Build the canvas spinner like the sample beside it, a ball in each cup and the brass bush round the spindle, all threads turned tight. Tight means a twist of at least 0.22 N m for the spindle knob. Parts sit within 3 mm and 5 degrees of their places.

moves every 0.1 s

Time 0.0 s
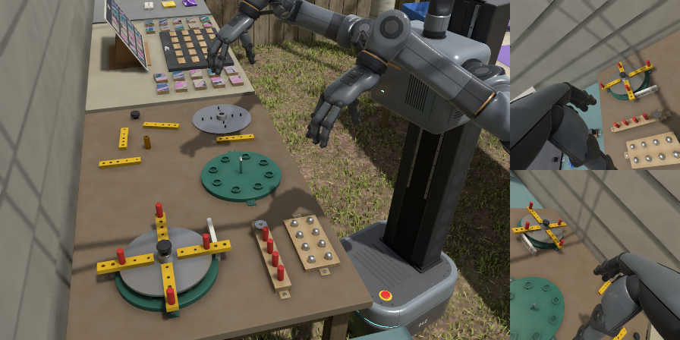C536 R486634565501600500415501447096t517487622i529606624m506607625r482607621e531622658 L543627468499600500585501553096t517513622i529394623m506393625r482393621e639624452

hold
B500500498
B500500492
B500500484
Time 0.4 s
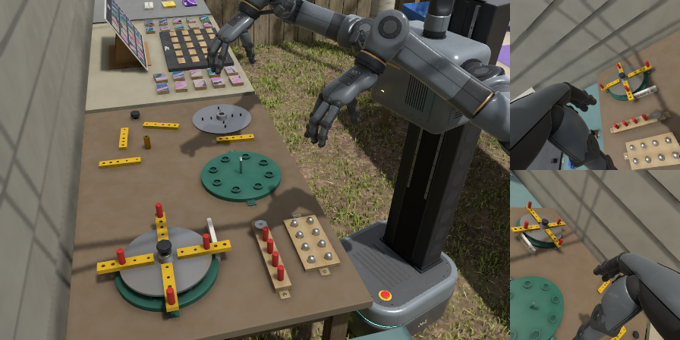C536 R486634567500600500415501448096t517487622i529606624m506607625r482607621e531622659 L542627469499600500585500552096t517513622i529394623m506393625r482393621e638624452

B500500475
R500500502 B500500468
L499500502 B500500461
R500500501 B500500455
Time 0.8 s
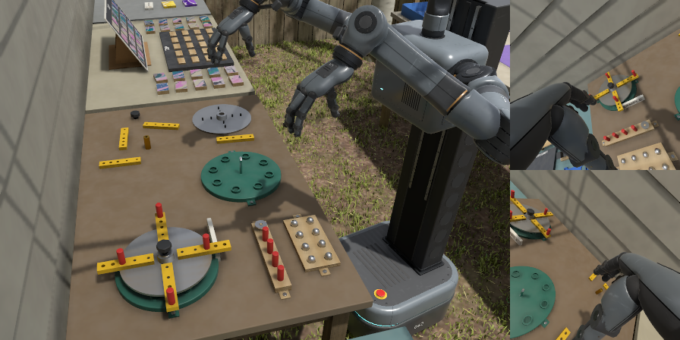C536 R485634583501600500410501457096t517487622i529606624m506607625r482607621e539622668 L530627480499600500590500543096t517513622i529394623m506393625r482393621e626624453

B500500449
R500500501 B500500443
L500499501 B500500437
B500500432
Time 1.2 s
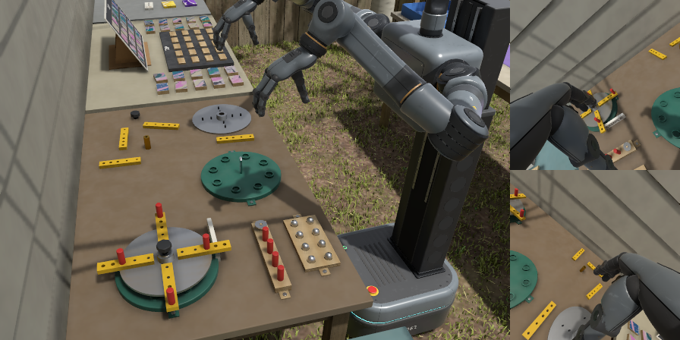C536 R488634610501600500404501474096t517487622i529606624m506607625r482607621e555622684 L514627501499600500597500526096t517513622i529394623m506393625r482393621e604624457

R500500501 B500500428
B500500425
B500500422
L500500500 B500500419
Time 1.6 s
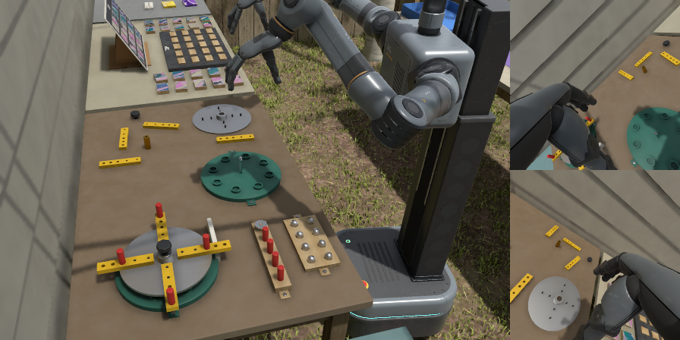C536 R498634644501600500400501497096t517487622i529606624m506607625r482607621e581622700 L499627532500600500600500503096t517513622i529394623m506393625r482393621e576624467

R501500501 L500500501 B500500417
B500500417
B500500417
B500500418
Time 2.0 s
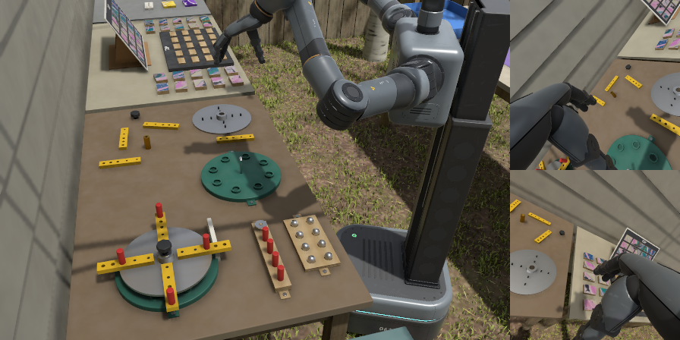C536 R518634678501600500402501522096t517487622i529606623m506607625r482607621e612622711 L490627569500600500597500478096t517513622i529394623m506393625r482393621e549624487

B500500419
B500500421
B500500424
B500500428
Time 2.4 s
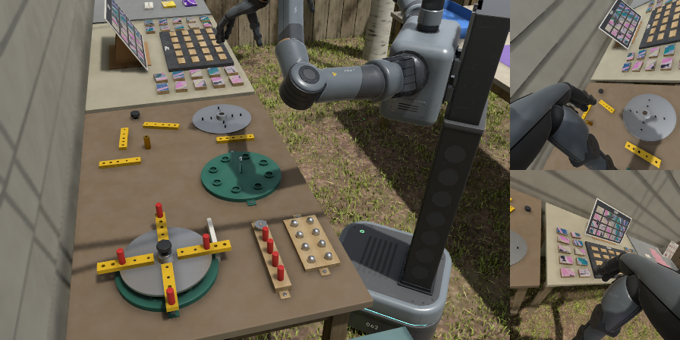C536 R541634700501600500409501542096t517487622i529606623m506607625r482607621e644622713 L491627600500600500591500458096t517513622i529394623m506393625r482393621e529624511

R500499499 B500500433
B500500438
B500500443
L500500499 B500500448
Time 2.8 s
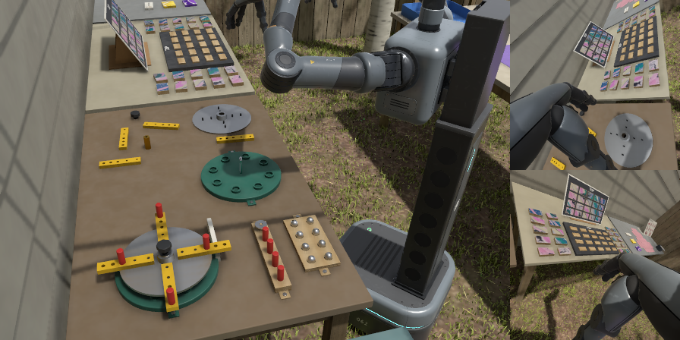C536 R569634718500600500420501560096t517487622i529606623m506607625r482607621e669622709 L498627631500600500580500439096t517513622i529394623m506393625r482393621e517624533

B500500455
R499500499 L499499499 B500500462
L499499498 B500500470
B500500477
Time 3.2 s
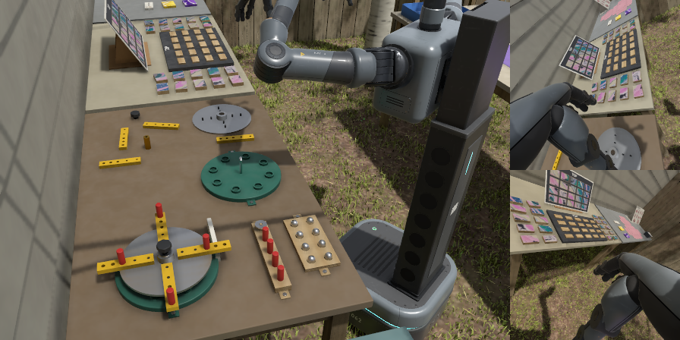C536 R584634725500600499427501569096t517487622i529606624m506607625r482607621e684622705 L504627646500600500572500431096t517513622i529394623m506393625r482393621e512624548

B500500484
R499499499 L499500499 B500500491
B503500498
B513500501
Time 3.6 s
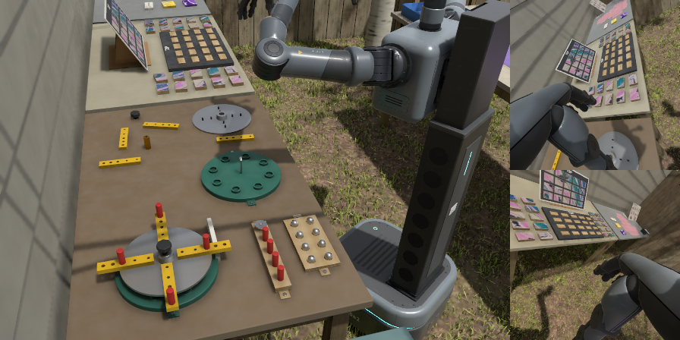C536 R587633726500600500429500570096t517487622i529606624m506607625r482607621e687622703 L505626649500600501571501429096t517513622i529394623m506393625r482393621e511624552

L499501500 B526500501
B539500501
B550500501
B557500500
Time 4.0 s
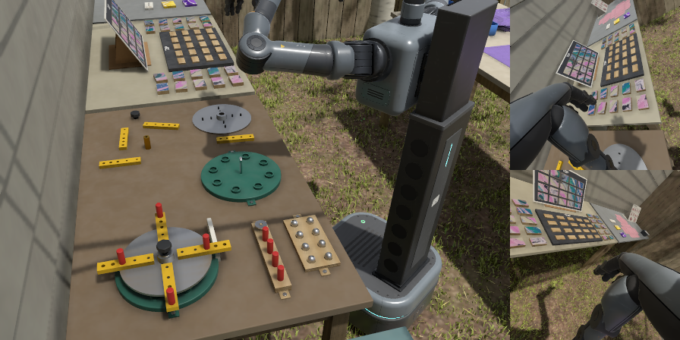C536 R573633740500600500429500570096t517487622i529606624m506607625r482607621e676622715 L492627662500600501571501429096t517513622i529394623m506393625r482393621e500624563

B559500500
B558500500
B555500500
B548500500
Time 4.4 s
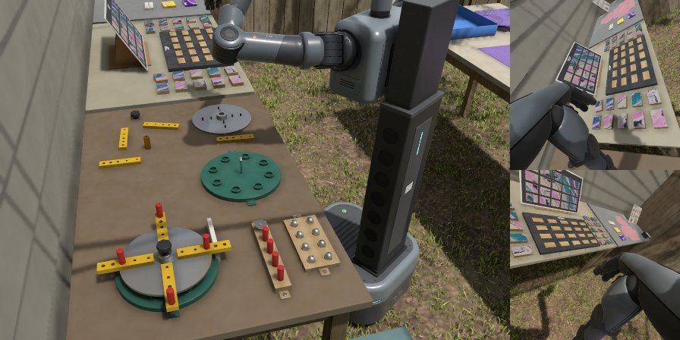C536 R557634756501600499429501570096t517487622i529606623m506607625r482607621e658622733 L476627678500600500571500429096t517513622i529394623m506393625r482393621e482624581

B538500500
B525500500
B511500500
B502500503
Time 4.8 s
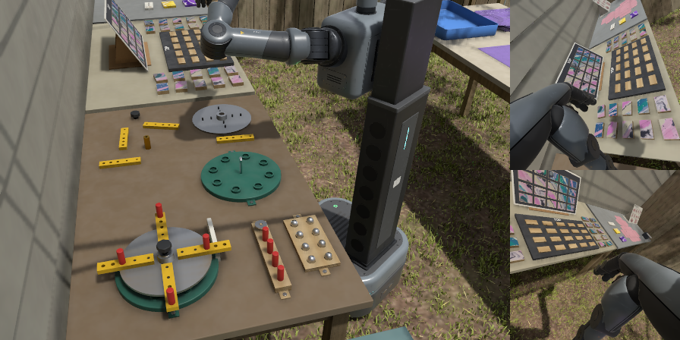C536 R548634764501600499429501570096t517487622i529606623m506607625r482607621e649622741 L467627687500600500571500429096t517513622i529394623m506393625r482393621e473624589

B499500509
B499500517
B500500525
R497501500 L497501500 B500500533
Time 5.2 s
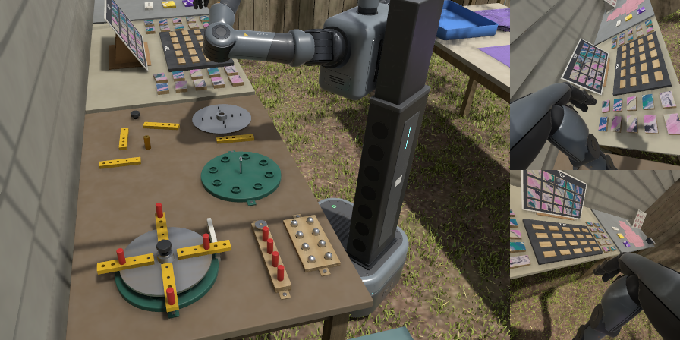C536 R541634761500600499425501566096t517487622i529606623m506607625r482607621e644622743 L464627679500600500575500434096t517513622i529394623m506393625r482393621e475624583

R498500499 B500500539
B500500545
L501500498 B500500551
B500500556
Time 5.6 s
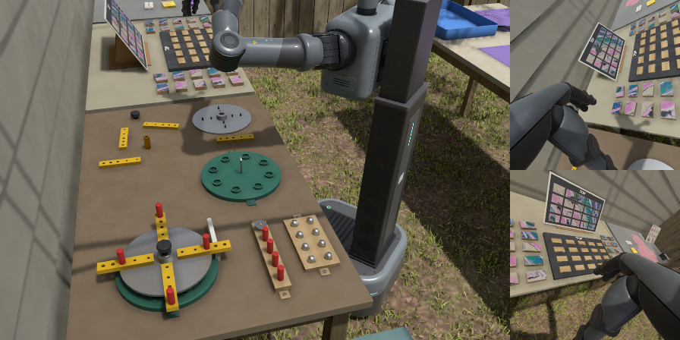C536 R521633750500600500416501555096t517487622i529606623m506607625r482607621e627622748 L457627658500600500584501445096t517513622i529394623m506393625r482393621e481624567

L499500499 B500500562
R499500499 B500500567
B500500571
B500500574
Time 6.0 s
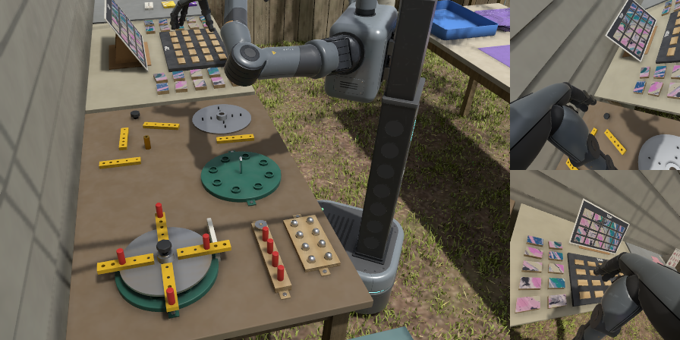C536 R495634731501600500407501536096t517487622i529606623m506607625r482607621e600622751 L452627627500600500593500463096t517513622i529394623m506393625r482393621e494624544

B500500577
B500500581
B500500583
B500500583
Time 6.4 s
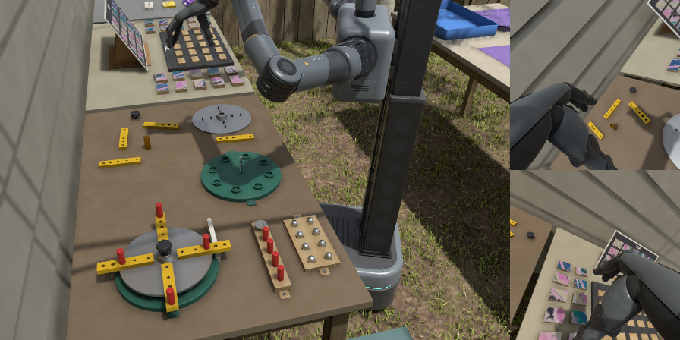C536 R471634702501600500401501512096t517487622i529606623m506607625r482607621e568622747 L454627591500600500599500487096t517513622i529394623m506393625r482393621e515624521

L501500499 B500500583
B500500583
B500500582
B500500580
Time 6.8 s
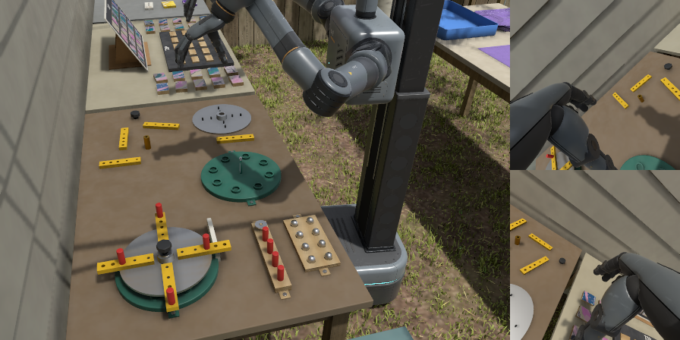C536 R455634668501600500401501487096t517487622i529606623m506607625r482607621e537622735 L466627556500600500599500512096t517513622i529394623m506393625r482393621e543624503

B500500578
B500500576
B500500571
B500500567
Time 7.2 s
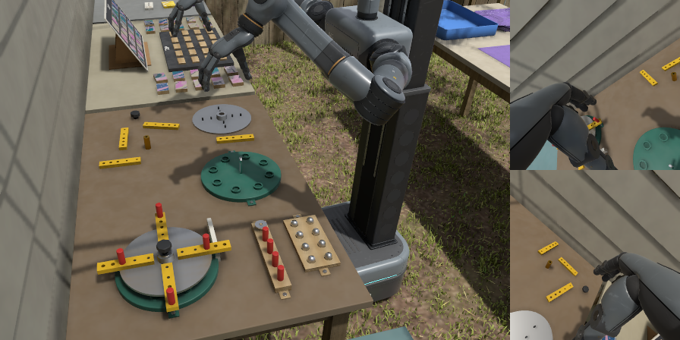C536 R448634634501600500406501465096t517487622i529606623m506607625r482607621e512622718 L484627527499600500594500534096t517513622i529394623m506393625r482393621e572624493

B500500562
B500500557
L499500501 B500500551
B500500544
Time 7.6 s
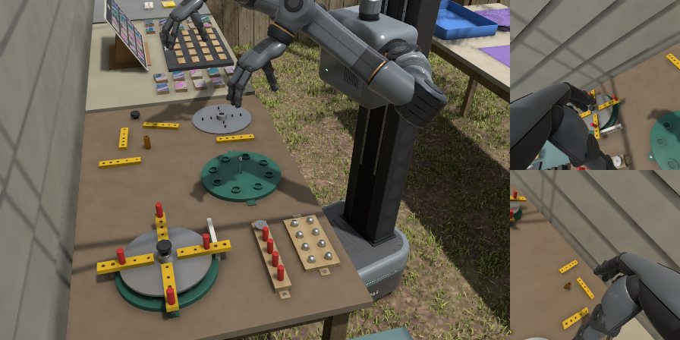C536 R447634608501600500414501450096t517487622i529606623m506607625r482607621e496622701 L501627509499600500587500550096t517513622i529394623m506393625r482393621e594624490

R500500501 B500500538
L500499501 B500500531
R500500502 B500500524
B500500516
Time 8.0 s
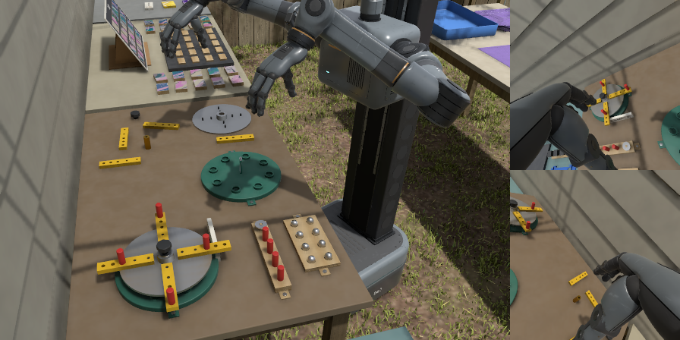C536 R449634595500600501418501443096t517487622i529606623m506607625r482607621e489622690 L511627502499600500582500557096t517513622i529394623m506393625r482393621e607624490

L499500501 B500500509
hold
hold
R500500501
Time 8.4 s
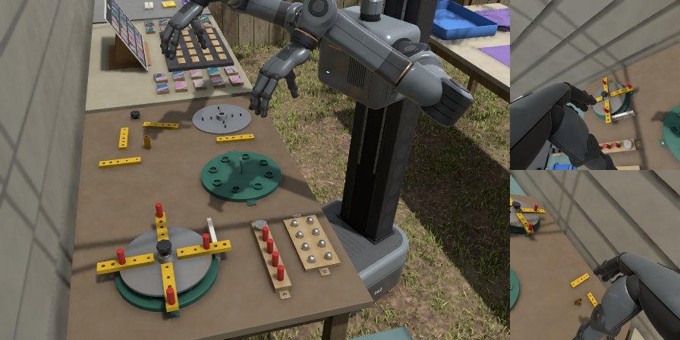C536 R449634593501600500419501441096t517487622i529606623m506607625r482607621e488622689 L512627500499600500581500558096t517513622i529394623m506393625r482393621e609624490

hold
hold
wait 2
Lm500504500
Lm500524498r501516502
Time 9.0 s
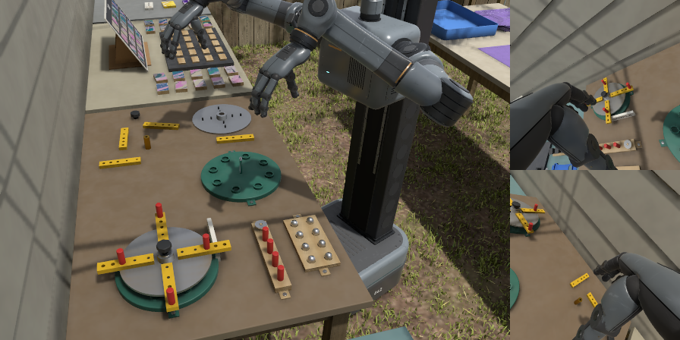C536 R449634593501600500419501441096t517487622i529606623m506607625r482607621e488622689 L512627500499600500581500558096t517513622i529394623m506393625r482393621e609624490

Lm500550481r504543493
Li500501500m500555457r505561466
Lm500534457r503547449
Lm500512474r501522459
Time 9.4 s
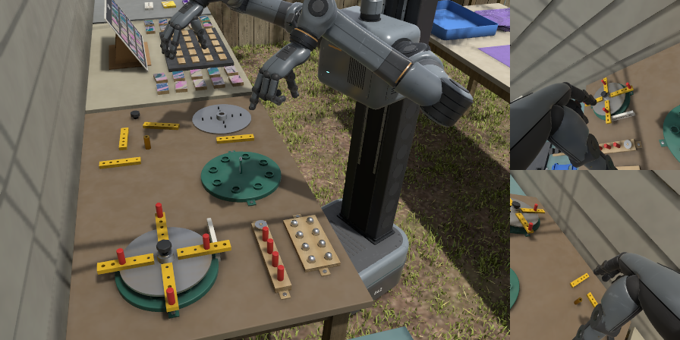C536 R449634593501600500419501442096t517487622i529606623m506607625r482607621e488622689 L512627500499600500581500558073t517513622i529395624m506451594r487450601e609624490

Lm500503492
Lm500501495r500501493
L501500499t500499500i500504501r500499495
L509497493t500493502i499512502
